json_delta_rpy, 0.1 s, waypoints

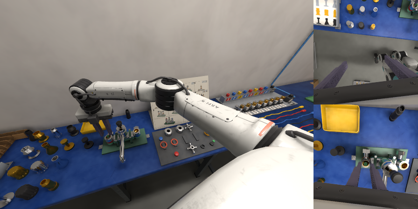R 547 25 117, 0 0 -100, -33 -94 0, 29. L 320 360 312, 0 0 -100, 0 -100 0, 128. Base. Head -30 40. Camera 144 -42 572, 66 -38 -64, -50 -87 0

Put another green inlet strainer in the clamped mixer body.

{"right": {"position": {"x": 0.0, "y": 0.0, "z": 60.0}, "rotation": {"roll": -0.3, "pitch": 0.1, "yaw": -0.7}}, "left": {"position": {"x": -0.1, "y": 0.0, "z": 0.2}}, "base": {"forward": -0.2, "left": 0.0, "turn_left": 0.0}, "head": {"pan": 0.1, "tilt": 0.0}}
